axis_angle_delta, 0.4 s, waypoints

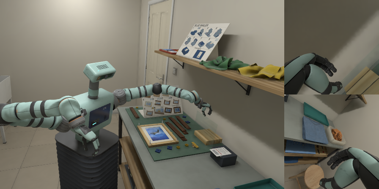R 408 -357 1153, 0 0 -100, 100 3 0, 33, tips 13 17 105, 20 62 105, 6 62 105. L 663 557 1058, 16 20 -97, -61 -75 -26, 23, tips 13 -22 104, 20 -57 105, 5 -57 105. Base. Camera 919 -810 1635, -49 81 -33, 84 54 5

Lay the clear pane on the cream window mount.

right position: 0.0 0.0 0.0; rotation: 0.10 -0.96 -0.27 0.1; gripper: 3.3; thumb: 0.0 0.0 -0.1; middle: 0.0 0.0 0.0
left position: 0.0 0.0 -3.0; rotation: -0.55 0.83 -0.09 0.1; gripper: 2.3; thumb: 0.0 0.0 0.0; index: 0.0 0.0 0.0; middle: 0.0 0.0 -0.1
base: 0.0 0.0 0.0
